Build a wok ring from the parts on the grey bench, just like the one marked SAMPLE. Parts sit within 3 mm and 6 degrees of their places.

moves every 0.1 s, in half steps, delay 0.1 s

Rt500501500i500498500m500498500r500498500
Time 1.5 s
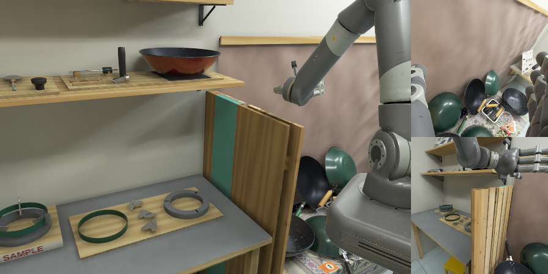C521 R600574581529514595594475475152t500408676i530590678m500590678r470590678e611490458

Rt500493495i500500498m500499499
Rt500508503i500500499m500499499r500482505
Rt500519507i500498500m500497500r500482505
Rt500522508i500495501m500495501r500482505
Rt500517505m500494501r500482503
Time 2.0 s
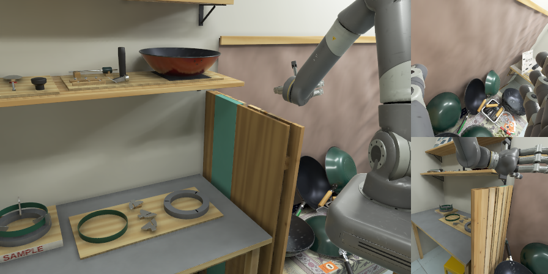C521 R600574581529514595594475475152t500412677i530589677m500588678r470577682e611490458

Rt500510502i500496500m500495500r500482502
Rt500508501i500496500m500495500r500482501
Rt500508501i500495500m500495500r500482501
Rt500508500i500495500m500494500r500482499
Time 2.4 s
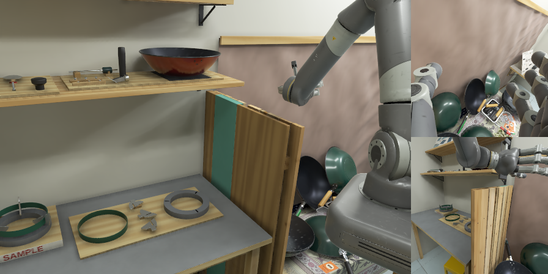C521 R600574581529514595594475475127t500430683i530583678m500581678r470556685e611490458

Rt500508500i500494500m500494500r500482499
Rt500508500i500494500m500494500r500482498
Rt500508499i500494500m500494500r500483497
Rt500509499i500495500m500494500r500483496
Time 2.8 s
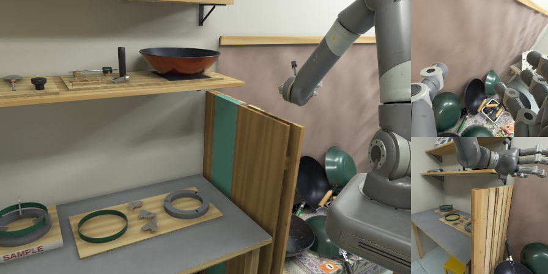C521 R600574581529514595594475475111t500439683i530575678m500573679r470534684e611490458

R493500492t500509499i500497500m500495500r500483496
R482498478t500510498r500484495
R460496458t500511498r500484494
R436496435t500511497r500484493
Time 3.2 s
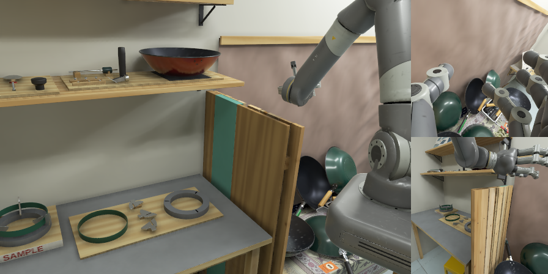C521 R598574579529514595594475475095t500449682i530571678m500567678r470513679e611489457

R422498423498498499500t500511496r500485493
R414502420497496498500t500510496r500485492
R410504420495494497500r500486491
R408506424493492496500r500487491
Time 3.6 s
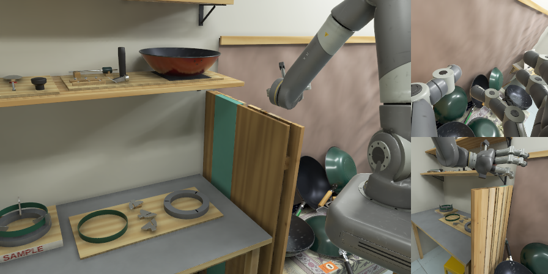C521 R582573563527515595594475477082t500462678i530571678m500567678r470495671e606487450

R407508425493488496500r500491493e485496482
R406508427491486495500r500494494
R408510431490484494500r500496495
R406510432488480493500r500497495
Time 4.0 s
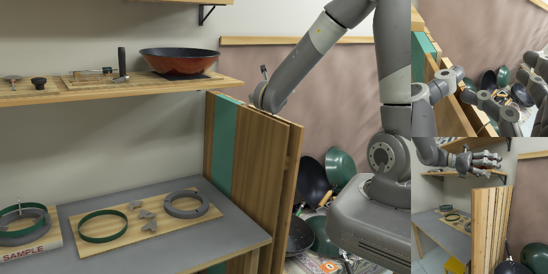C521 R564575548521519596595471485078t500465676i530571678m500567678r470482662e602486445

R407512433487478490500r500498495
R410512436487474490500r500498495
R412512440487472490500r500498495
R416512442487470490500r500498495
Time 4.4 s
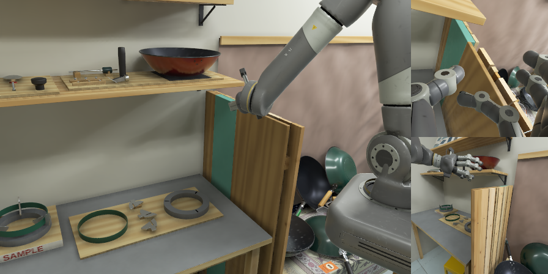C521 R541578531505527596593463506078t500465676i530571678m500567678r470478655e599485441

R418512446487468490500r500498495e505496487
R426510452487468490500r500498495e509496489
R443508467490474494500r500498495
R464506479493482496500r500499495
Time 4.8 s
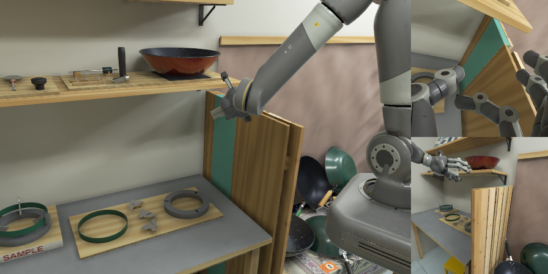C521 R522581518486537592585458530078t500465676i530571678m500567678r470476649e599484438

R481502489497490498500r500499495
R493500496r500499495
R500500500r500499495
Rr500499495
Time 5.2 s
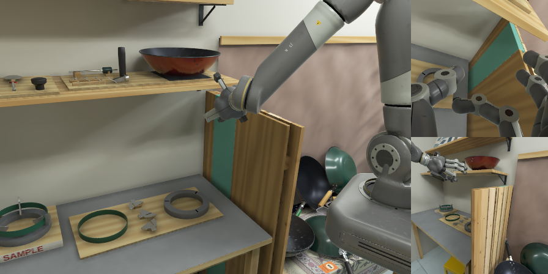C521 R517582515479540589582457538078t500465676i530571678m500567678r470474643e599484437

Rr500500495
Rr500500495
Rr500500495
R500502500500498500500r500500495
R498504499498498499500r500500495
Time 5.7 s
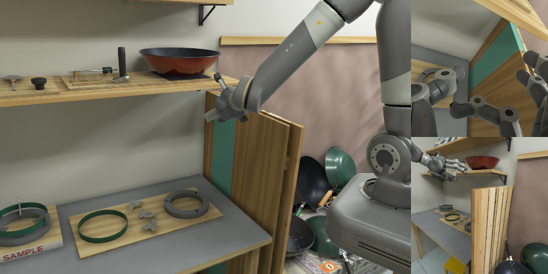C521 R517582515479540589582457538078t500465676i530571678m500567678r470474634e599484437

R496508500497498498500r500500495
R493514500497496498500r500500495e497500498
R492518502494492499500r500500495e496500495
R490520501492492498500r500500495e497500494
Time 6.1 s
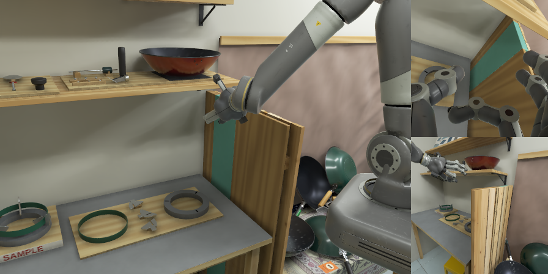C521 R516584515477542588580457541078t500465676i530571678m500567678r470474628e599484437

R490522501490490497500r500501495e496500495
R488526497489488496500r500501495e496500495
R486528496490486494500r500501496e494500494
R486530496489486496500e492500493
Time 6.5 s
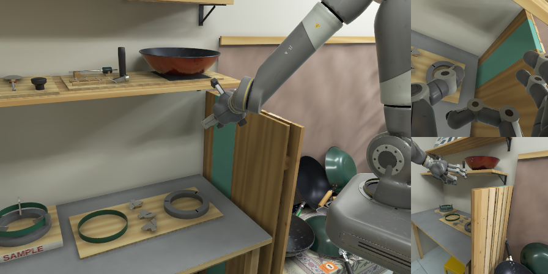C521 R513589515472548583576458550078t500465676i530571678m500567678r470474621e598484437

R487532495487484495500e494500494
R487532490485482494500e495500493
R488532489485482494500e495500493
R489530487486482492500e493500492
